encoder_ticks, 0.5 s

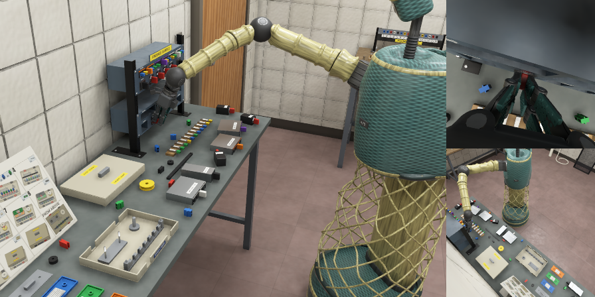R joints 116 40 42 74 -83 -58 68, 959 -471 996, 30 -23 -93, -62 -78 -1, 11. Torso joints 671. Base. Camera 1305 1424 1851, -29 -84 -46, -95 31 4
3363,2509,2531,2891,1101,1387,2824,11,671,0,0,2048

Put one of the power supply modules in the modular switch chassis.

3368,2510,2526,2902,1091,1391,2837,26,671,0,0,2048
